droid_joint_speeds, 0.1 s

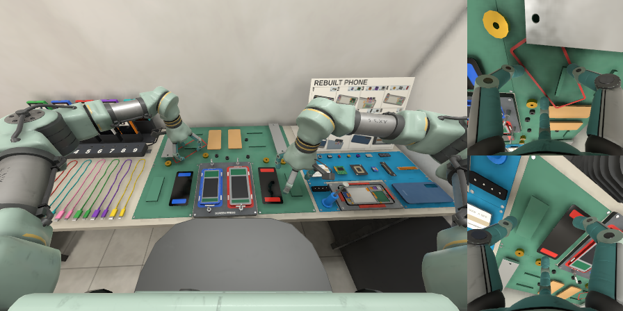R joints 90 46 -91 124 -125 109 131, 405 -196 69, 0 0 -100, -3 100 0, 99, tips 0 -58 147, 50 29 147, -50 29 147. L joints 89 36 -98 84 -116 90 59, 578 201 24, 6 -9 -99, 79 62 -1, 76, tips 0 48 147, 38 -24 147, -39 -24 147. Torso joints 287. Base. Head 0 48. Camera 105 0 517, 67 0 -75, 0 -100 0

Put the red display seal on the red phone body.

[0.00, 0.00, 0.00, 0.00, 0.00, 0.00, 0.00, 0.30, 0.000, 0.000, 0.000, 0.000, 0.000, 0.000, 0.000, 0.000, 0.000, -0.05, -0.11, 0.09, -0.09, 0.00, -0.11, 0.07, 0.57, 0.000, 0.000, 0.000, 0.000, 0.000, 0.000, 0.000, 0.000, 0.000, 0.000, 0.000, 0.000, 0.00, 0.00, 0.00]
